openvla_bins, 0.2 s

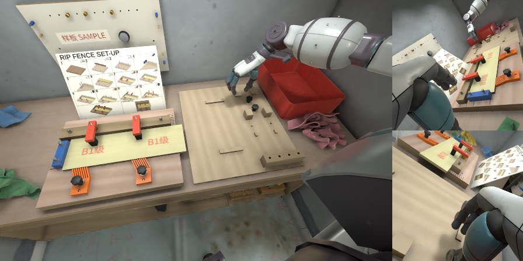R 209 -197 809, 0 60 80, -99 14 -10, 40, tips 22 28 153, 33 88 155, 9 88 154. L -710 94 443, 26 37 89, -71 70 -8, 119, tips 21 14 152, 30 -130 154, 6 -130 154. Base. Head -27 54. Camera 654, 0 -59 -81

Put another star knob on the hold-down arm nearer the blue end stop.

163 121 145 128 147 154 87 128 128 128 128 128 128 128 128 128 128 128 128 128 128 128 255 128 128 128 128 128 128 128 128 128 128 128 128 128 128
